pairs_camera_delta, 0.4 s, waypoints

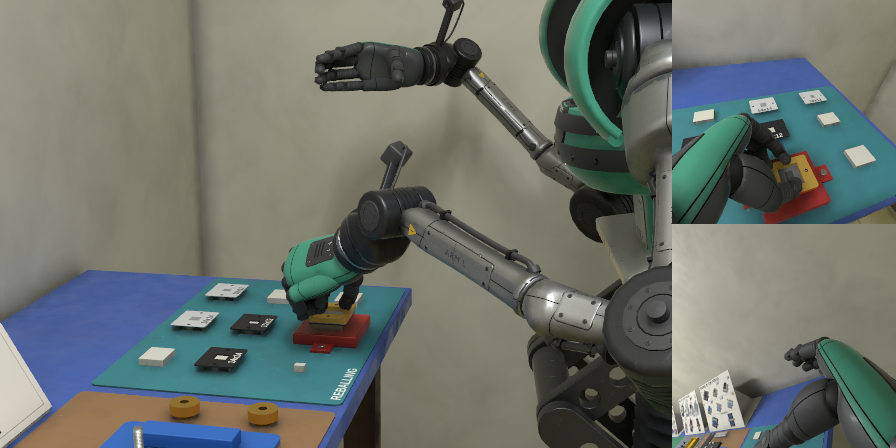R 35 -226 1505, -34 36 -87, -94 -23 27, 96, tips 15 -12 123, 21 106 124, 4 106 125, -13 107 122, -28 104 102. L -9 91 1219, 15 62 77, 97 6 -23, 9, tips 18 -29 124, 16 -63 125, 6 -44 73, -10 -40 65, -21 -39 59. Camera 420, -1 -97 -24

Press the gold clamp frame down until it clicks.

R: position x=-2 y=+0 z=+1 rotation rx=+0.0 ry=+0.0 rz=-0.1 | L: position x=+1 y=-3 z=+0 rotation rx=-0.9 ry=-0.1 rz=-0.8 grip=+3 thumb thumb_x=-3 thumb_y=+2 thumb_z=+0 index index_x=-1 index_y=-4 index_z=+0 middle middle_x=+0 middle_y=+0 middle_z=+1 ring ring_x=+0 ring_y=+0 ring_z=+0 little little_x=+1 little_y=+0 little_z=+0
